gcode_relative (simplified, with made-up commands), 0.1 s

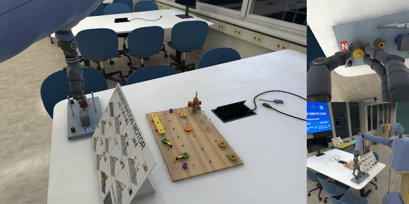R 704 74 96, 0 1 -100, -81 -59 -1, 33, tips 0 -29 177, 15 28 178, -15 26 178. Base. Camera 123 -710 650, 71 42 -56, 51 -86 -1

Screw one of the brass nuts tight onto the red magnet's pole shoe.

G91 G1 X-0.1 Y0.2 Z1.9 A0.0 B0.0 C0.0 S34.2
